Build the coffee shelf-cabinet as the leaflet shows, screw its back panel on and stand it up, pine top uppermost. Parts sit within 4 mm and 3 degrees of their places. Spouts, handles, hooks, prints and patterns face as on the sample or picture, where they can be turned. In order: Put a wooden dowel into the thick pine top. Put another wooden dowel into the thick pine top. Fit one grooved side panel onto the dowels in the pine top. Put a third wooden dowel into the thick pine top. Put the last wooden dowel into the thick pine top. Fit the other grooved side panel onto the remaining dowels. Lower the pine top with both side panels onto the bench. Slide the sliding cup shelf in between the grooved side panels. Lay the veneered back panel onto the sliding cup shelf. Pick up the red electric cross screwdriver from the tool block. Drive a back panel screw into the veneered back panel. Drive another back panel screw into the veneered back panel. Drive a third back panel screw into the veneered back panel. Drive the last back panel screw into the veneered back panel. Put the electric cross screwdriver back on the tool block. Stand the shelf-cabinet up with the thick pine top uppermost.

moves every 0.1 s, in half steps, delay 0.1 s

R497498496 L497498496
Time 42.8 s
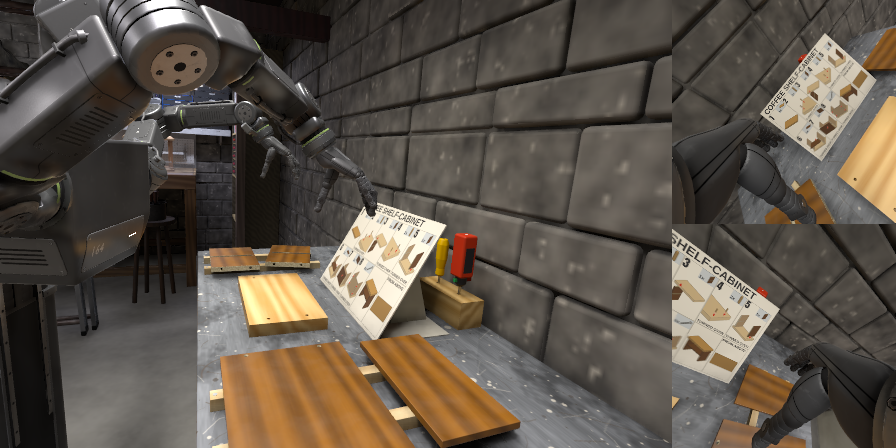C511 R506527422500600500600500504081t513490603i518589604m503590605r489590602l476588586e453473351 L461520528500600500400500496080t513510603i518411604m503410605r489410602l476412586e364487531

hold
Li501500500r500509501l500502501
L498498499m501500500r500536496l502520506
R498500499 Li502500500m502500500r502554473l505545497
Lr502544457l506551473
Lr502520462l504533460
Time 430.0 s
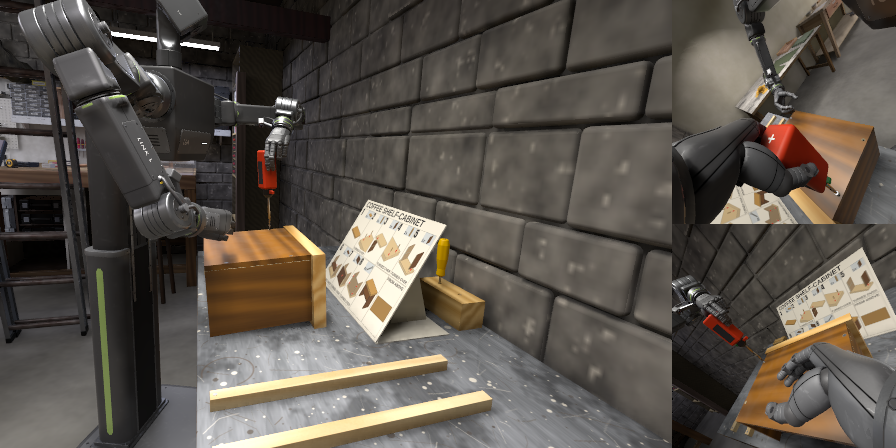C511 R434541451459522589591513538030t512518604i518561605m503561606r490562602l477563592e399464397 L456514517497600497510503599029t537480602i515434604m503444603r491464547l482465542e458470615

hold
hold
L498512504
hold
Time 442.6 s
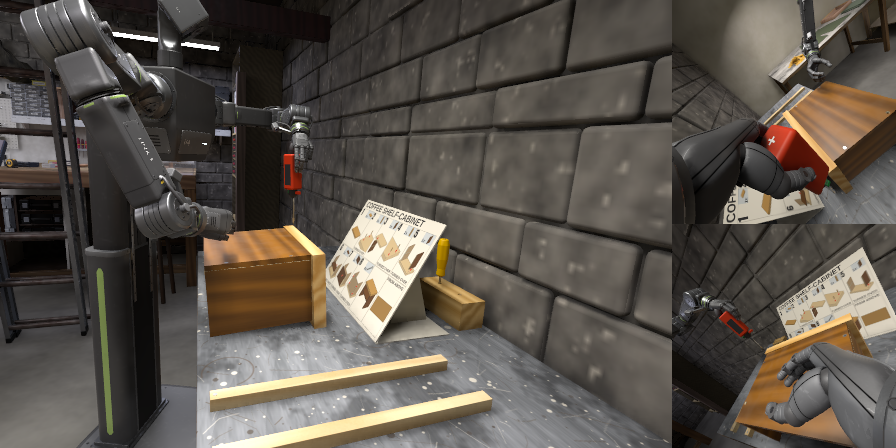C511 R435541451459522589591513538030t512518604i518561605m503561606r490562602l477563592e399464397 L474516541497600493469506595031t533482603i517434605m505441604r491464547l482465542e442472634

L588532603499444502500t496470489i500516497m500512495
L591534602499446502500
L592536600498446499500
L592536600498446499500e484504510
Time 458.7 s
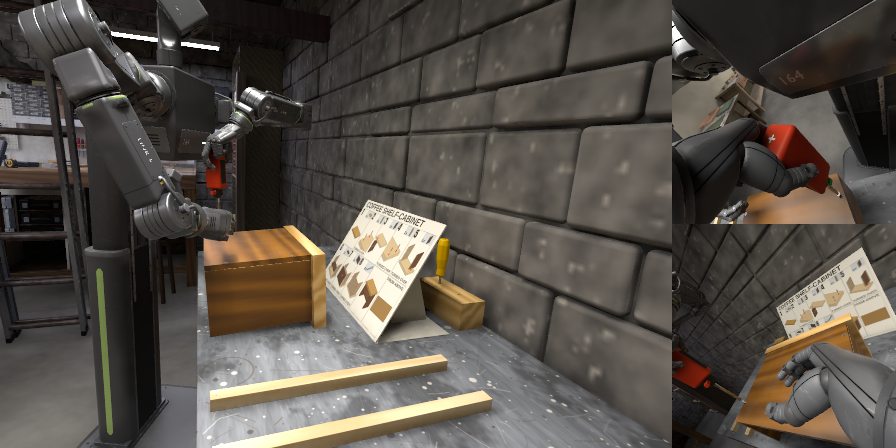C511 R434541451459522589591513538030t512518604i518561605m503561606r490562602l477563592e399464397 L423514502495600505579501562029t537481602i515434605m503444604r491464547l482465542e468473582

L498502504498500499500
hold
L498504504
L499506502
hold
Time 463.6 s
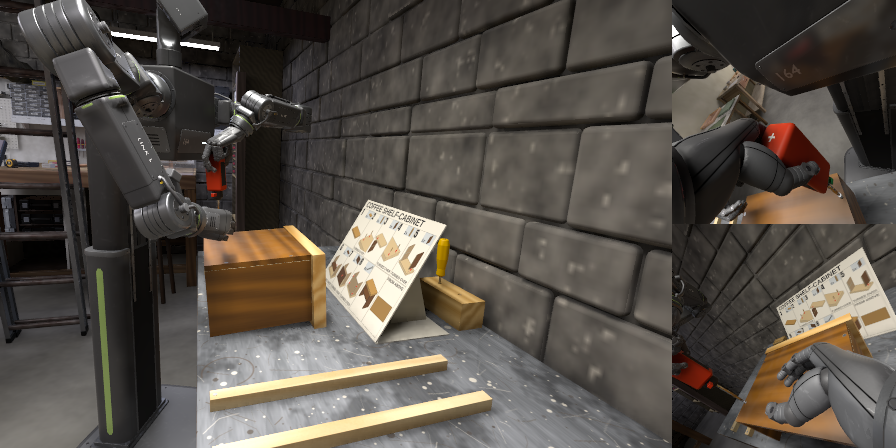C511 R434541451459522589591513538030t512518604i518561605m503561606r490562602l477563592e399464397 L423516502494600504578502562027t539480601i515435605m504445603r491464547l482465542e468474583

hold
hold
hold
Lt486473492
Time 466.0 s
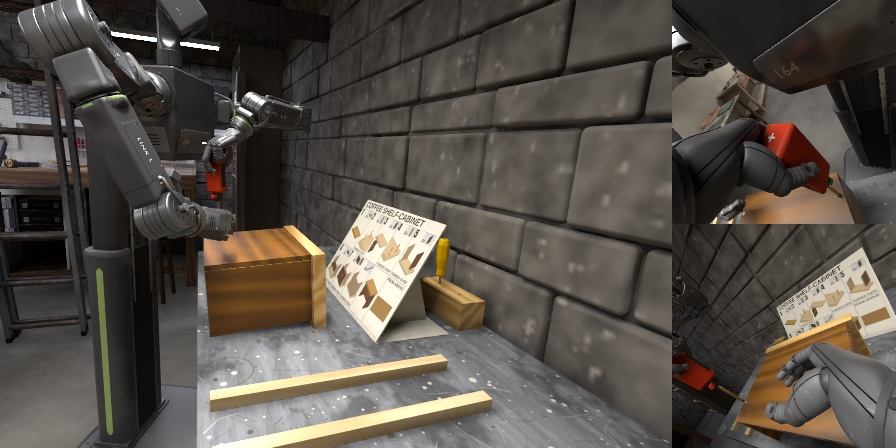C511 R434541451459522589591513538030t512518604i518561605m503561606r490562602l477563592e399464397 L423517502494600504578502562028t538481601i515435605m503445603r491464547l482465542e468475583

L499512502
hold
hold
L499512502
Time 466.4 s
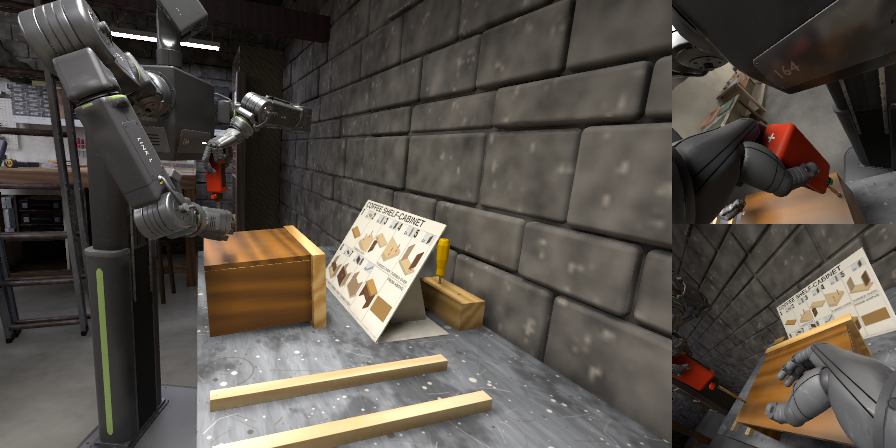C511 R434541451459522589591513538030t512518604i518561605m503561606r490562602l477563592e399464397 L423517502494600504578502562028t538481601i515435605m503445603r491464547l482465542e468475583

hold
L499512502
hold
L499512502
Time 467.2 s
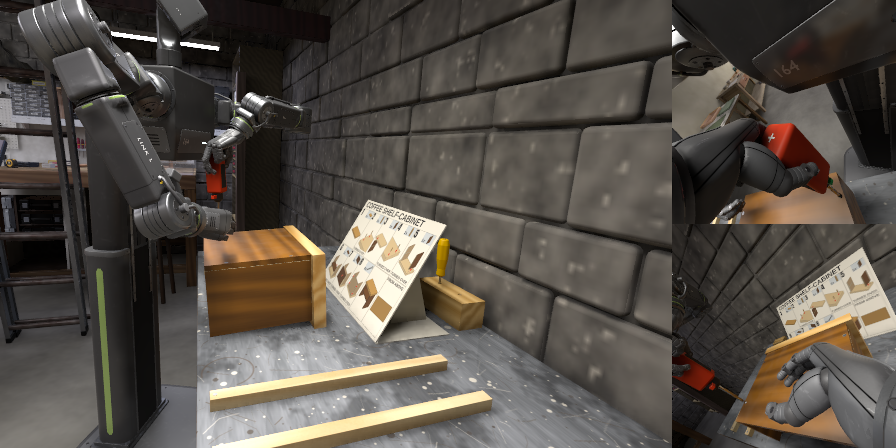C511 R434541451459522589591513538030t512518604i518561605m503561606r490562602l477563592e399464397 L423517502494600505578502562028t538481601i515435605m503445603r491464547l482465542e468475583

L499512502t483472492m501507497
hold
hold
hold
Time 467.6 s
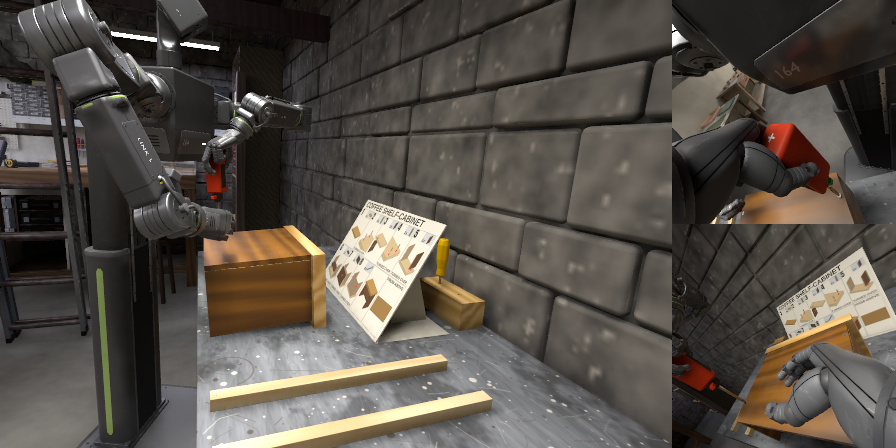C511 R434541451459522589591513538030t512518604i518561605m503561606r490562602l477563592e399464397 L423517502494600505578502562028t538481601i515435605m504445603r491464547l482465542e468474583

hold
hold
hold
hold
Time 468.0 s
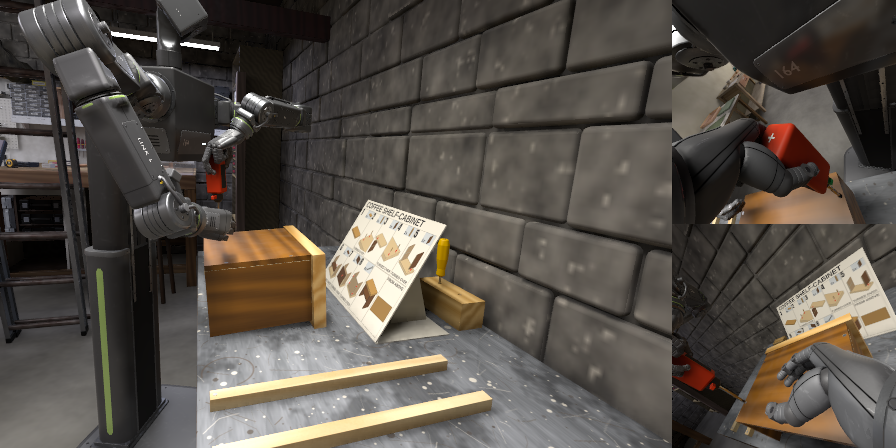C511 R434541451459522589591513538030t512518604i518561605m503561606r490562602l477563592e399464397 L423518502494600505578502562028t538481601i515435605m504445603r491464547l482465542e468474583

hold
L498514504494502499500
L498516504
Lt481471491i503515497
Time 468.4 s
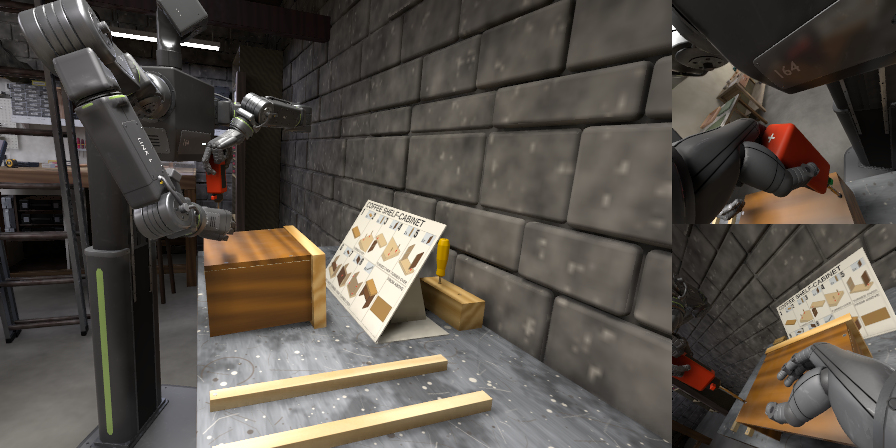C511 R434541451459522589591513538030t512518604i518561605m503561606r490562602l477563592e399464397 L423518502494600504578502563028t538481601i515435605m504445603r491464547l482465542e468474583

L501518503
hold
hold
L499516502495504497500
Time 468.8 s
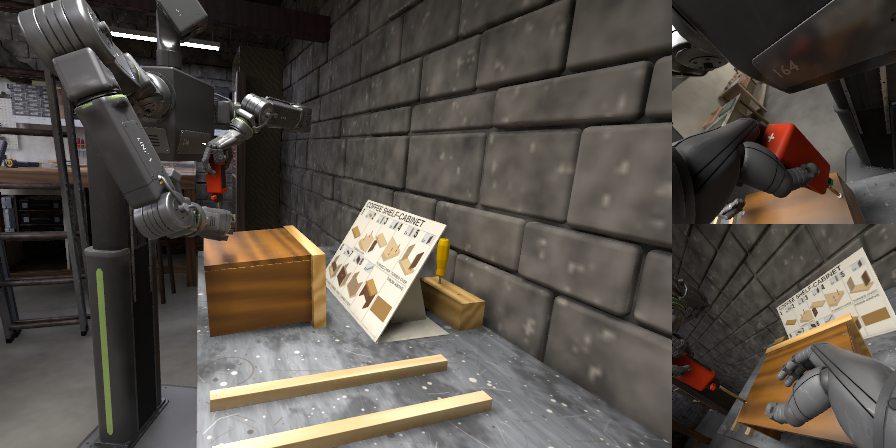C511 R434541451459522589591513538030t512518604i518561605m503561606r490562602l477563592e399464397 L423518502494600504578502563028t537481601i516435604m504445603r491464547l482465542e468474584

L499516502
L499516502
hold
L500516500
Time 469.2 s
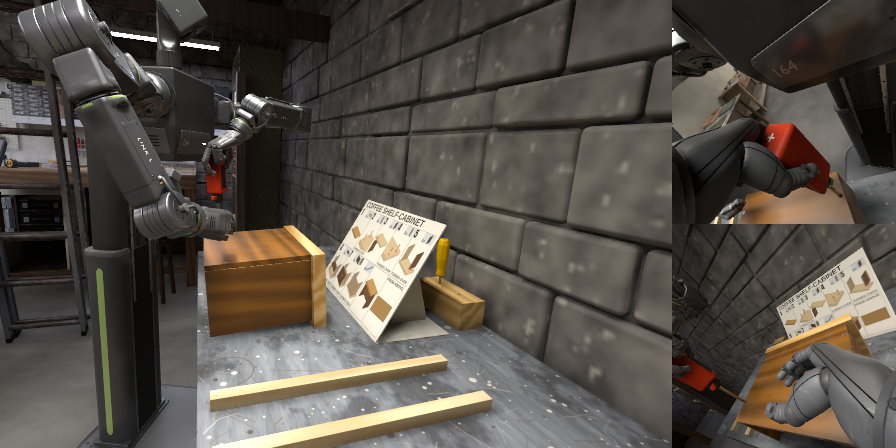C511 R434541451459522589591513538030t512518604i518561605m503561606r490562602l477563592e399464397 L423518502495600503578502563028t537481601i516435604m504445603r491464547l482465542e468474584

hold
hold
L501516503
hold
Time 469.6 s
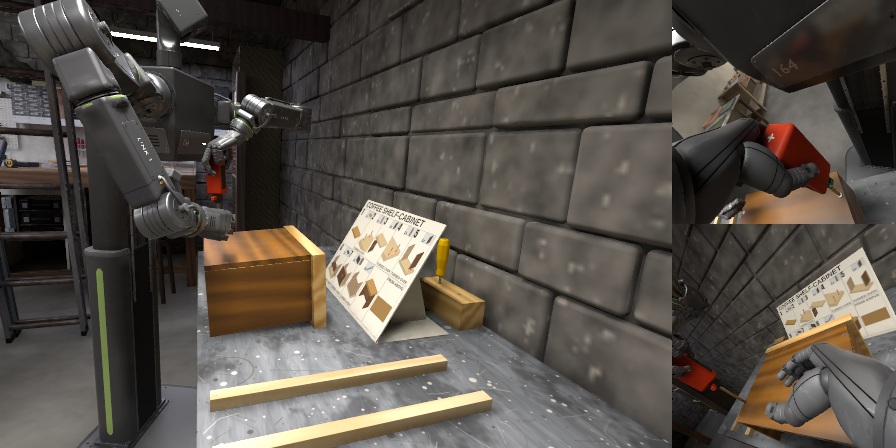C511 R434541451459522589591513538030t512518604i518561605m503561606r490562602l477563592e399464397 L423518502495600503578502563028t537481601i516435604m504445603r491464547l482465542e468474583

L499516502
L499518502
hold
hold
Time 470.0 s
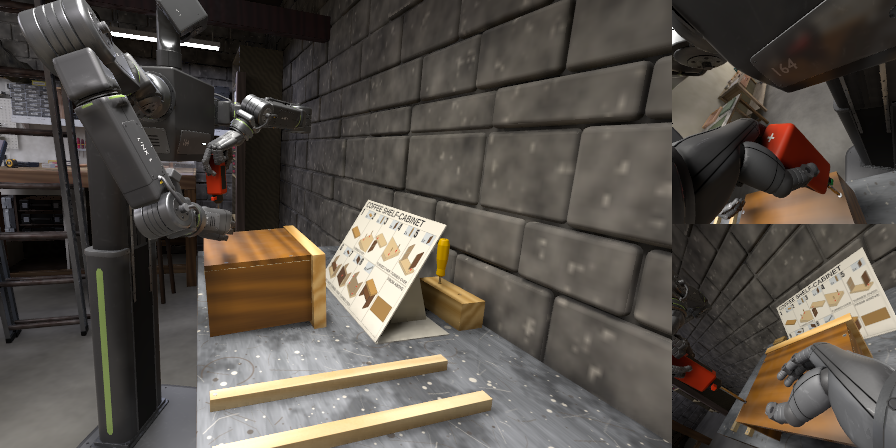C511 R434541451459522589591513538030t512518604i518561605m503561606r490562602l477563592e399464397 L423518502495600503578502563028t537481601i516435604m504445603r491464547l482465542e468475584

hold
hold
hold
hold
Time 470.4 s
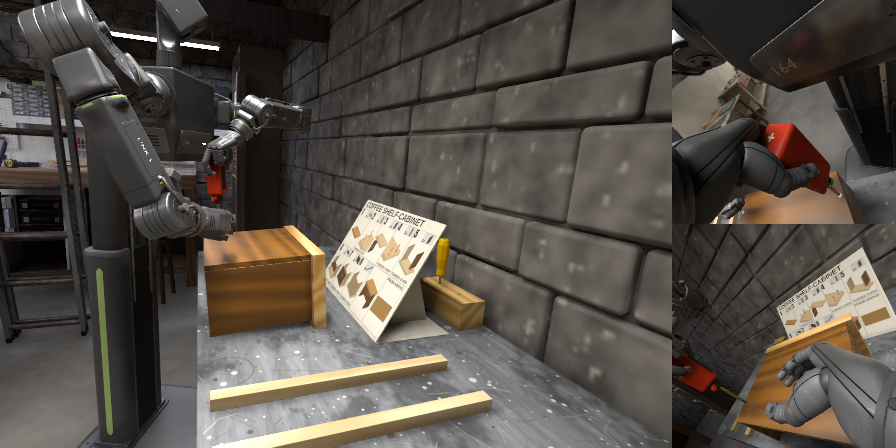C511 R434541451459522589591513538030t512518604i518561605m503561606r490562602l477563592e399464397 L423519502495600503578502563028t537481601i516435604m504445603r491464547l482465542e468475584

L500518500
hold
hold
hold
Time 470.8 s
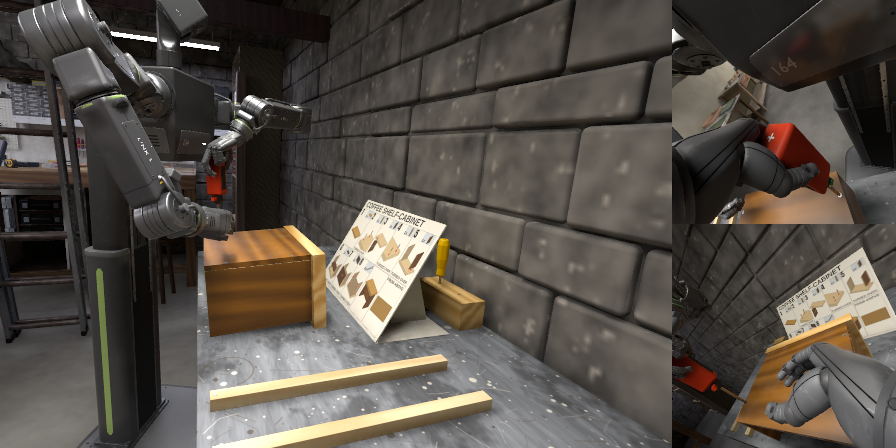C511 R434541451459522589591513538030t512518604i518561605m503561606r490562602l477563592e399464397 L423519502495600503578502563028t537481601i516435604m504445603r491464547l482465542e468475584

L501518503
hold
hold
hold
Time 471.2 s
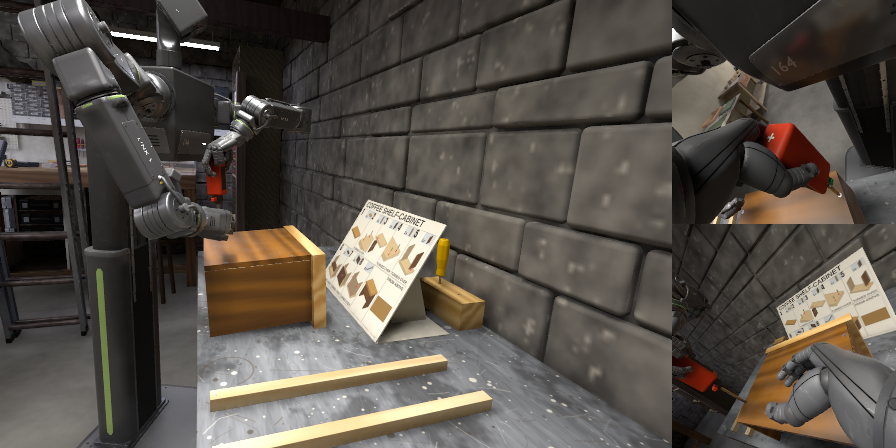C511 R434541451459522589591513538030t512518604i518561605m503561606r490562602l477563592e399464397 L423519502495600503578502563028t537481601i516435604m504445603r491464547l482465542e468475584

hold
L500518500
hold
hold
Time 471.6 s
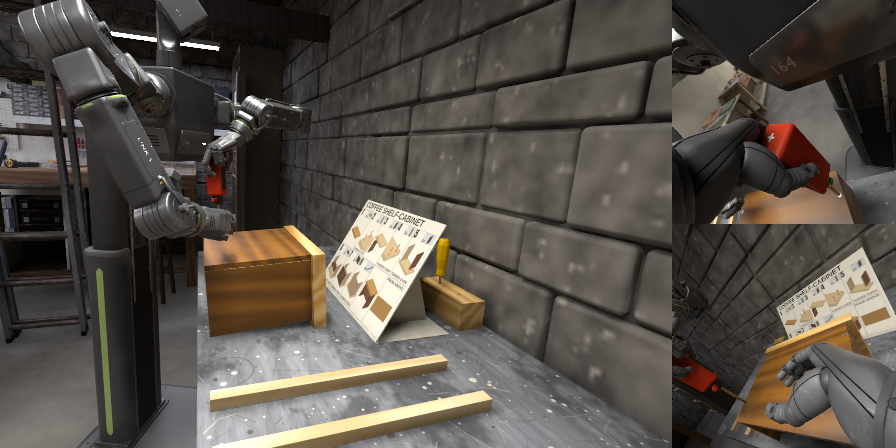C511 R434541451459522589591513538030t512518604i518561605m503561606r490562602l477563592e399464397 L423519502495600503578502563028t537481601i516435604m504445603r491464547l482465542e468475584

L499518502
hold
hold
hold
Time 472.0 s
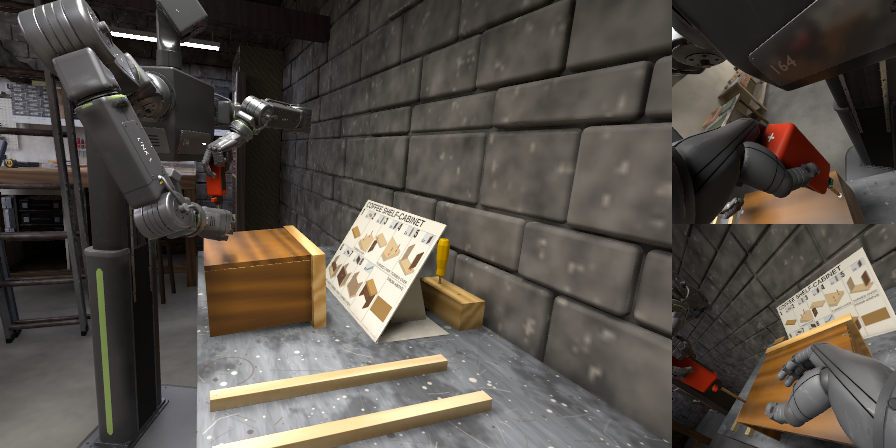C511 R434541451459522589591513538030t512518604i518561605m503561606r490562602l477563592e399464397 L423519502495600503578502563028t538481601i516435604m504445603r491464547l482465542e468475584

hold
hold
hold
hold
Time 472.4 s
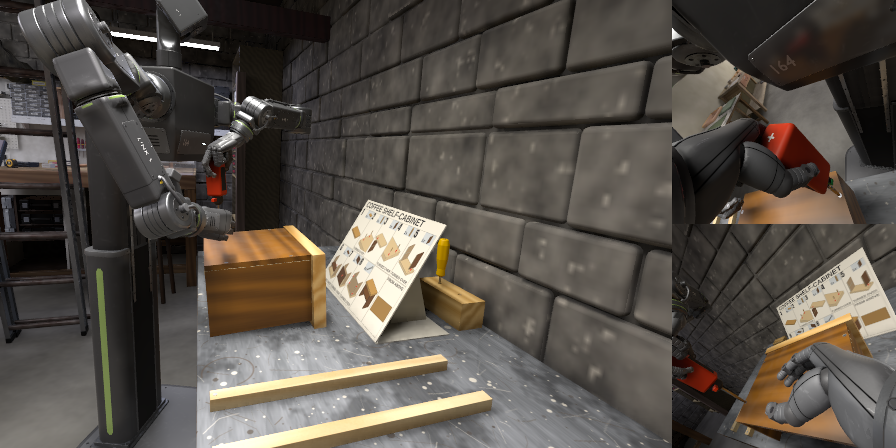C511 R434541451459522589591513538030t512518604i518561605m503561606r490562602l477563592e399464397 L423519502495600503578502563028t538481601i516435604m504445603r491464547l482465542e468475584

hold
L502518501
hold
hold
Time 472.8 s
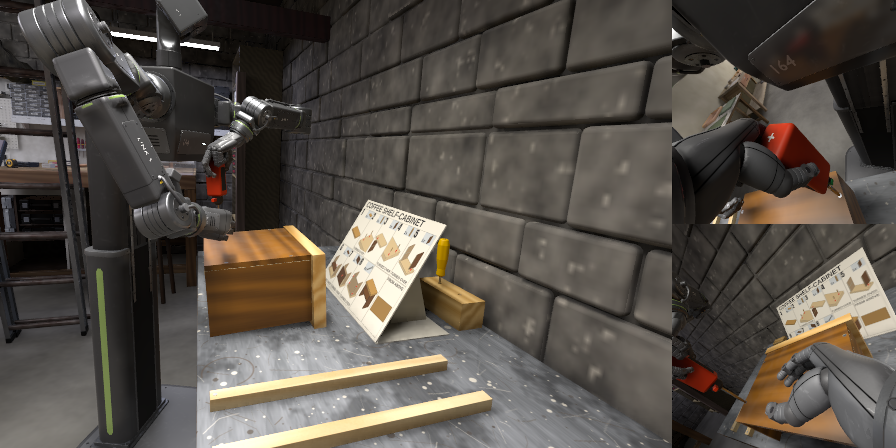C511 R434541451459522589591513538030t512518604i518561605m503561606r490562602l477563592e399464397 L423520502495600503578502563028t538481601i516435604m504445603r491464547l482465542e468475584

hold
L499520502
hold
hold
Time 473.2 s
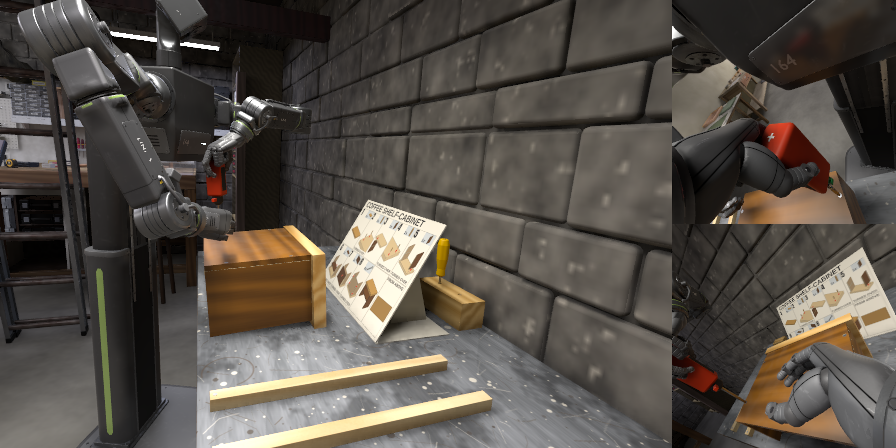C511 R434541451459522589591513538030t512518604i518561605m503561606r490562602l477563592e399464397 L423520502494600503577502563028t538481601i516435604m504445603r491464547l482465542e468475584

hold
hold
hold
L501520503
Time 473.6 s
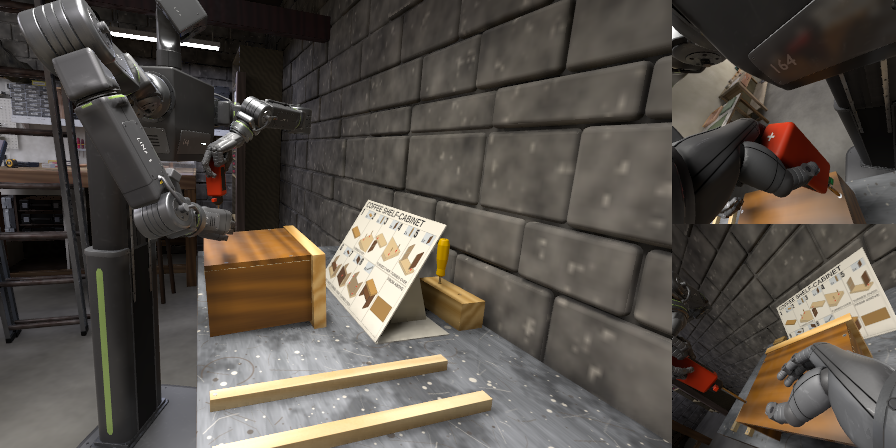C511 R434541451459522589591513538030t512518604i518561605m503561606r490562602l477563592e399464397 L423520502494600503577502564028t539481601i516435604m504445603r491464547l482465542e468475584

hold
hold
hold
hold
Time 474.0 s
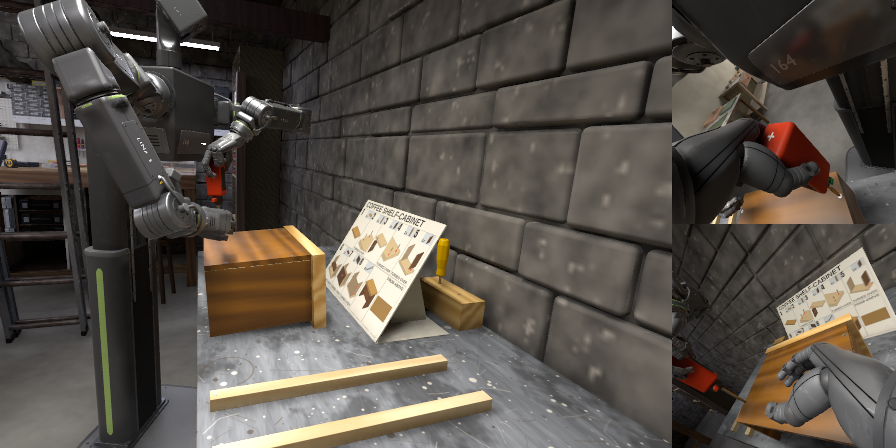C511 R434541451459522589591513538030t512518604i518561605m503561606r490562602l477563592e399464397 L423520502494600503577503564027t539481601i516435604m504445602r491464547l482465542e468475584

hold
hold
hold
hold
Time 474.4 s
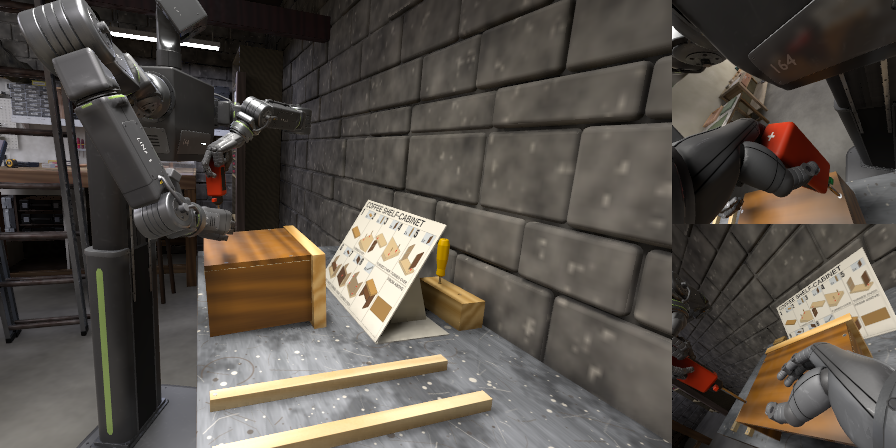C511 R434541451459522589591513538030t512518604i518561605m503561606r490562602l477563592e399464397 L423520502494600503577503564027t539481601i516435604m504445602r491464547l482465542e467475584

L501522503
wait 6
L501510503
L499496502
L497484501
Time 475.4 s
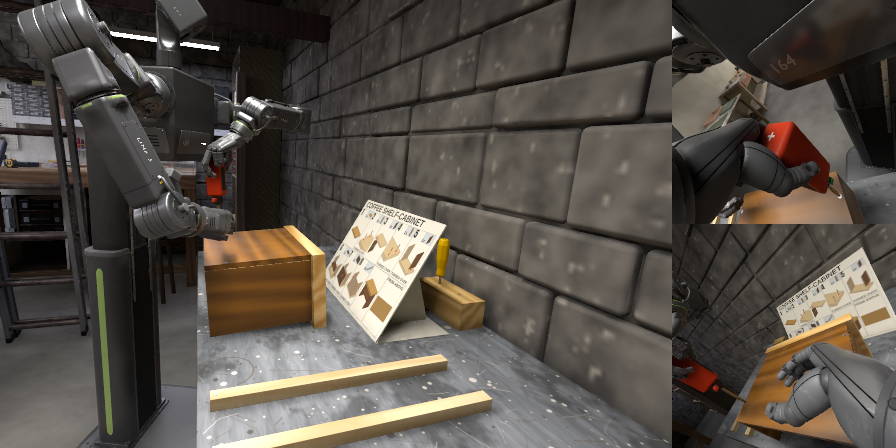C511 R434541451460522589591513538030t512518604i518561605m503561606r490562602l477563592e399465397 L423520502494600503577503564027t539481601i516435604m504445603r491464547l482465542e468475584

L496472503
L499462506496498500500t487469490m501510496
L510456515496490500500t495468489i501516498m501514495
L536464535496470500500t499468488i500516497m500515494
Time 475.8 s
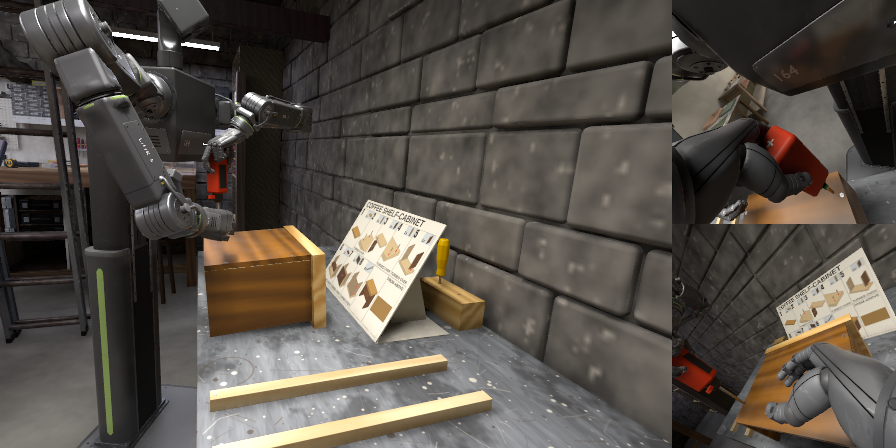C511 R435541451459522589591513538030t512518604i518561605m503561606r490562602l477563592e399464397 L423516502495600502578503563034t525483604i518433605m504439605r491464547l482465542e468474584

L564476554497452501500t501468488e479480604
L584486569497438501500e466482629
L593488573497432501500t500469489i499517497e456484628
L593490573498432499500e449490620
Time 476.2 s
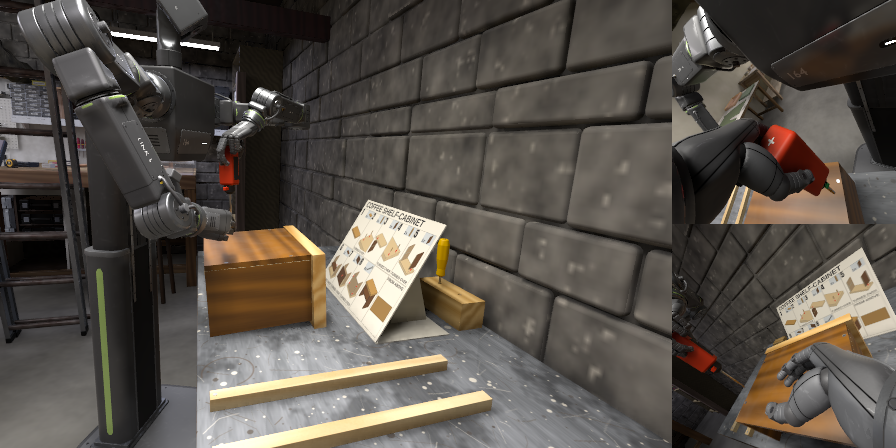C511 R434541451459522589591513538030t512518604i518561605m503561606r490562602l477563592e399464397 L432511509494600499561504579032t530482603i518433605m504441604r491464547l482465542e464470600

L593490573498430499500e442488607
L593490573498430499500e438492601
L593488573498430499500t496470490m501511496e437492591
L594488574498430499500e439494578
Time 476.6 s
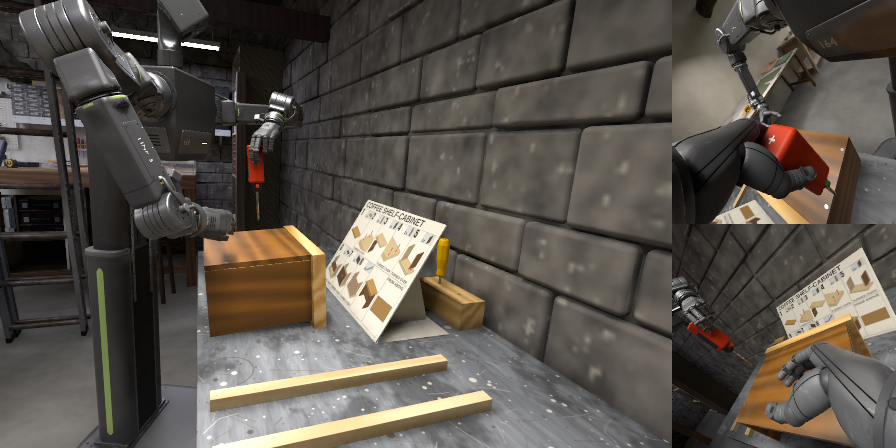C511 R434541451460522589591513538030t512518604i518561605m503561606r490562602l477563592e399464397 L449510522496600495523506597031t533481603i517434605m504442604r491464547l482465542e455469620

L594490574498430499500e442490562
L594490574498430499500
L593490573498430499500
L594488571498430499500
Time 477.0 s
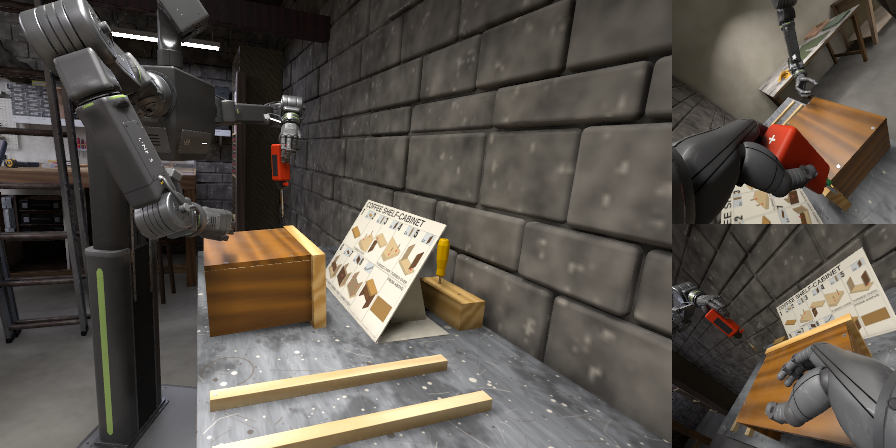C511 R434541451459522589591513538030t512518604i518561605m503561606r490562602l477563592e399464397 L466508534498600492482507598030t535481603i517434605m504442604r491464547l482465542e444467632

L594488571498430499500
L594488571498430499500
L595488572498430499500
L595488572498430499500
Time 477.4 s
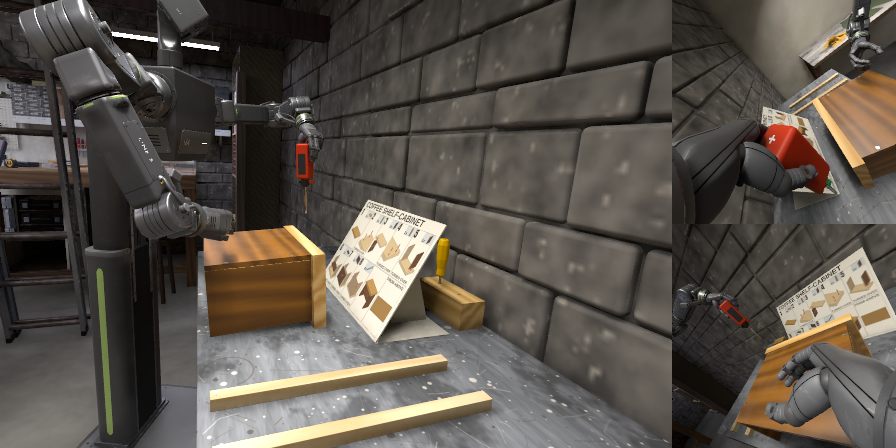C511 R434541451459522589591513538030t512518604i518561605m503561606r490562602l477563592e399464397 L482507547502600491443508582030t535481602i517434605m504442604r491464547l482465542e437467638

L594488571498430499500
L594488571498430499500e504490497
L594488571498430499500
L594488570498430499500
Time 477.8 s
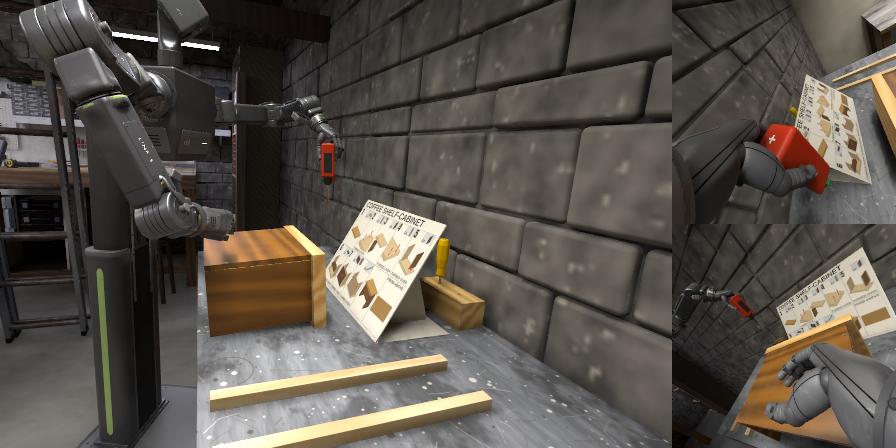C511 R435541451459522589591513538030t512518604i518561605m503561606r490562602l477563592e399464397 L499505559505599491415509552030t535481602i517434605m504442604r491464547l482465542e436467639

L593488569498430499500
L594488570498428499500
L593488569498430499500
L590488565499432497500
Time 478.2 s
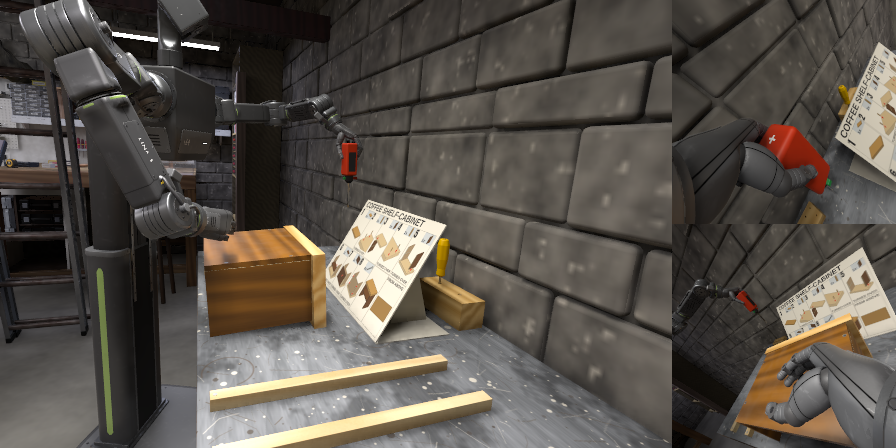C511 R435541451459522589591513538030t512518604i518561605m503561606r490562602l477563592e399464397 L516504572508599492401509512030t535481602i517434605m504442604r491464547l482465542e440466636

L582488559499438497500
L567490549499448497500e539490460
L549492535499462497500e531492467
L528492519501478498500e518490478
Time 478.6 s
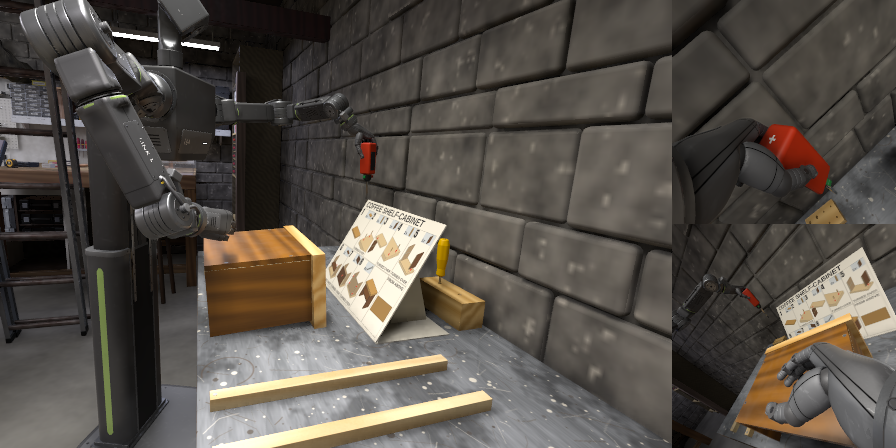C511 R435541451459522589591513538030t512518604i518561605m503561606r490562602l477563592e399464397 L531502583511599495404509475030t535481602i517434605m504442604r491464547l482465542e446465630

L510494507
hold
hold
hold
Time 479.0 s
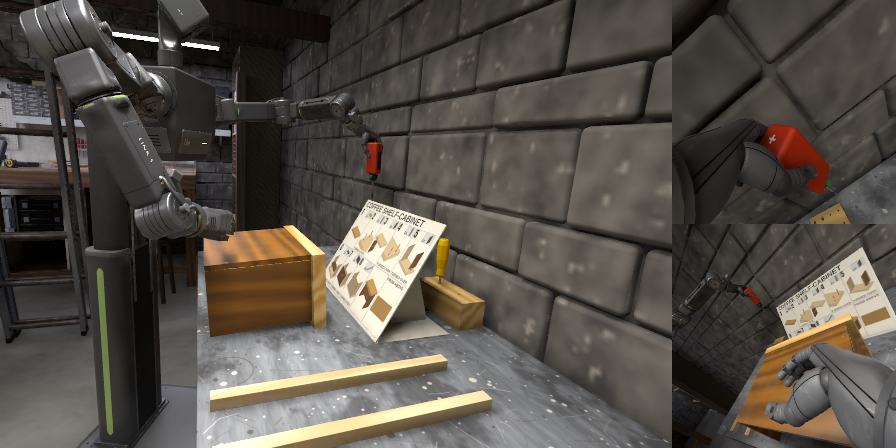C511 R435541451459522589591513538030t512518604i518561605m503561606r490562602l477563592e399464397 L534502585512599496407510465030t535481602i517434605m504442604r491464547l482465542e448464628

hold
L498496499
L499496497
hold
hold
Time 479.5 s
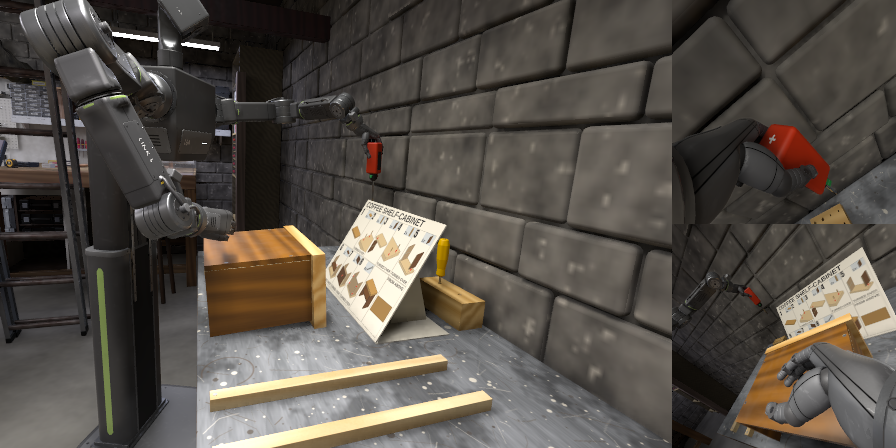C511 R435541451459522589591513538030t512518604i518561605m503561606r490562602l477563592e399464397 L535502585512599496407510466030t535481602i517434605m504442604r491464547l482465542e448464628

hold
B501499499
B505495492
B514486479
B524475464
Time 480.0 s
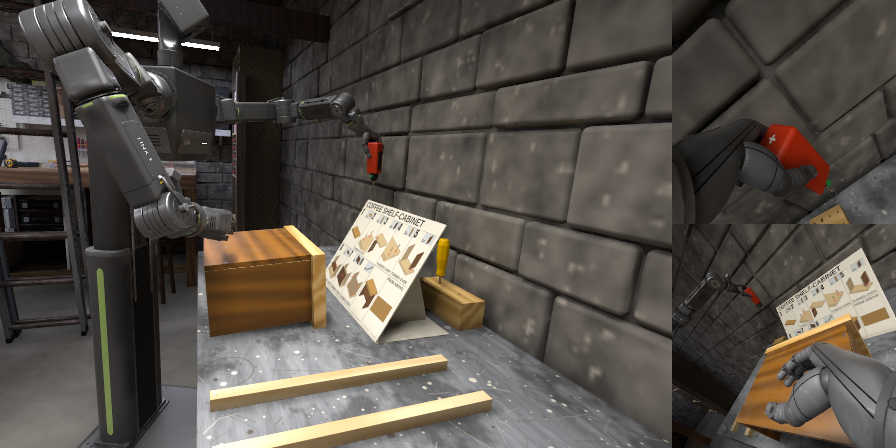C511 R434541450460522589592513538030t512518604i518561605m503561606r490562602l477563592e399464396 L535502583512599496406510466030t535481602i517434605m504442604r491464547l482465542e450464626

B532465452
B537458442
B541453437
B541453435
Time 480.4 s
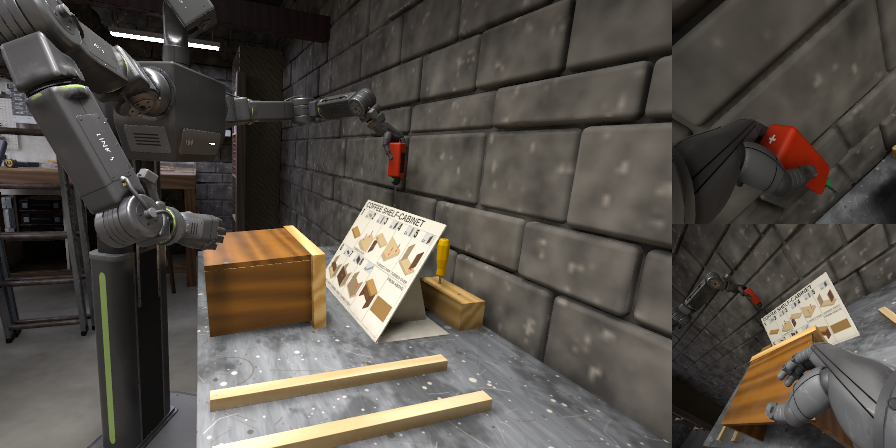C511 R435541428472522593596513526030t512518604i518561605m503561606r490562602l477563592e392465379 L553502547511599494403510479030t535481602i517434605m504442604r491464547l482465542e473464600

B539456438
B535461445
L493494510 B529468456
B520478470
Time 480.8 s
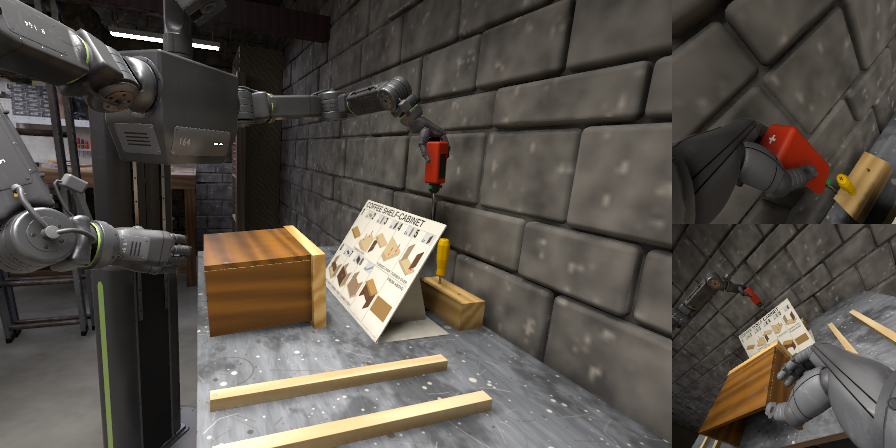C511 R431541396489522597599513508030t512518604i518561605m503561606r490562602l477563592e380464357 L568502492510599493401510496030t535481602i517434605m504442604r491464547l482465542e499464561

B510489484
hold
hold
hold
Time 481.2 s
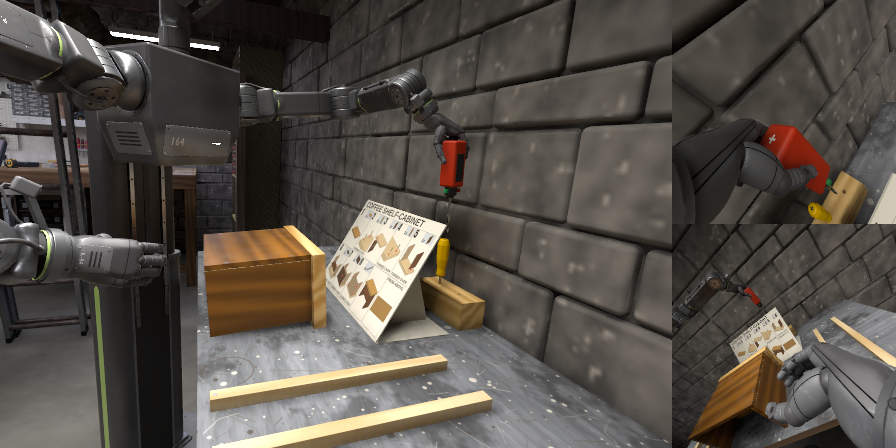C511 R428541386495522597599513502030t512518604i518561605m503561606r490562602l477563592e375464350 L570502474510599492401510502030t535481602i517434605m504442604r491464547l482465542e505464547

hold
hold
hold
hold
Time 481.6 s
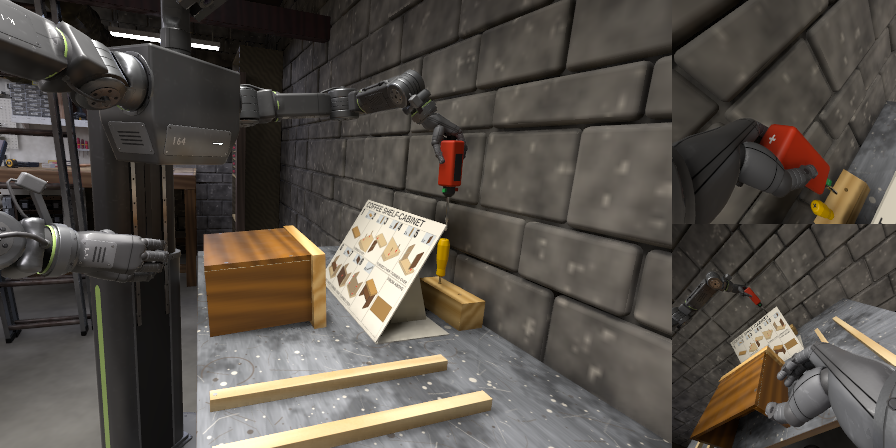C511 R428541388495522597599513502030t512518604i518561605m503561606r490562602l477563592e375464351 L570502475510599492401510502030t535481602i517434605m504442604r491464547l482465542e505464547

hold
hold
hold
hold
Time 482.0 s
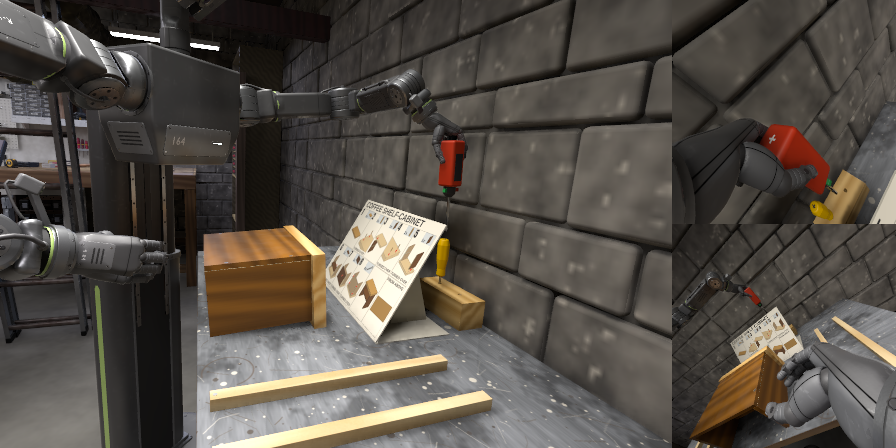C511 R428541388495522597599513502030t512518604i518561605m503561606r490562602l477563592e375464350 L570502475510599492401510502030t535481602i517434605m504442604r491464547l482465542e505464547

hold
L504512500
L511532501
L521560502
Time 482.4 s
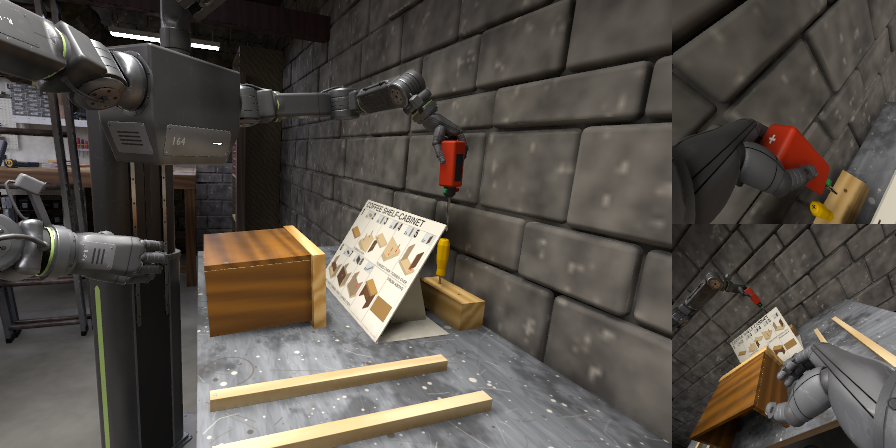C511 R428541387495522597599513502030t512518604i518561605m503561606r490562602l477563592e375464350 L570502475510599492401510502030t535481602i517434605m504442604r491464547l482465542e505464547

L531582501
L541598499
L544606498e511544465
L541606499e511544463
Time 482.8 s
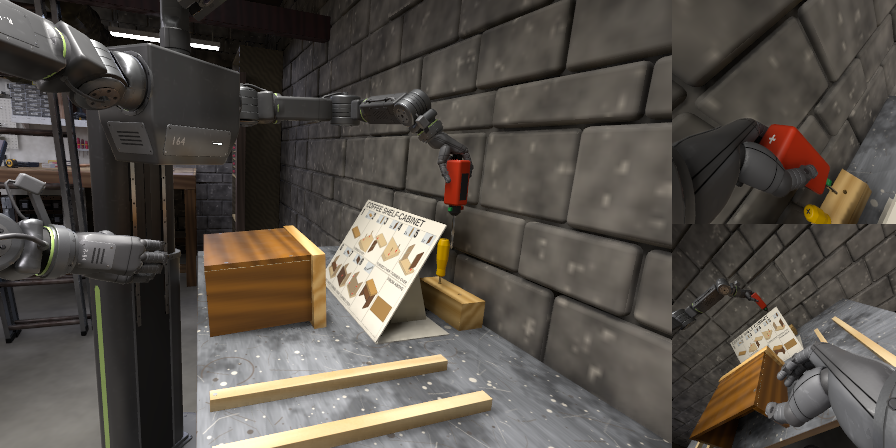C511 R428541387495522597599513502030t512518604i518561605m503561606r490562602l477563592e375464350 L576515475509599492400509502030t535481602i517434605m504442604r491464547l482465542e507470544

L537598499e510542460
L530578500e508538463
L521556499e503528472
L512530502
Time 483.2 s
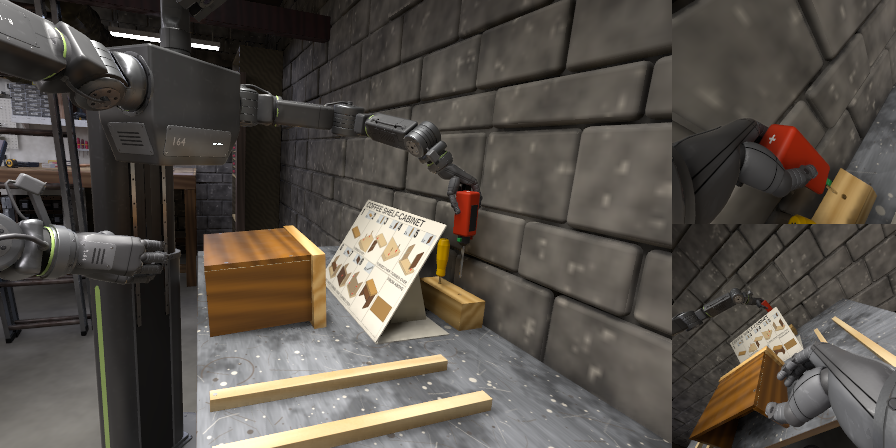C511 R428541387495522597599513502030t512518604i518561605m503561606r490562602l477563592e375464351 L583533474509599492400509502030t535481602i517434605m504442604r491464547l482465542e509477537

hold
L498500504498500499500
hold
hold
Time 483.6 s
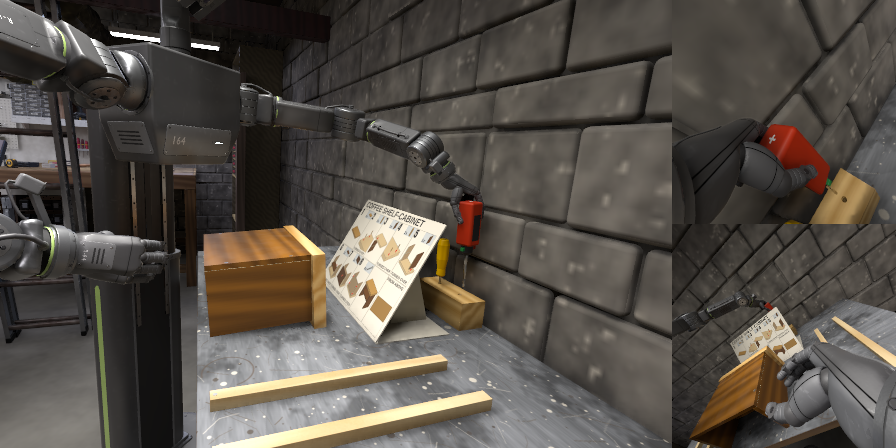C511 R428541387495522597599513502030t512518604i518561605m503561606r490562602l477563592e375464350 L585537474510599492401510502030t535481602i517434605m504442604r491464547l482465542e509479535

hold
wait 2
L498494504
hold
hold
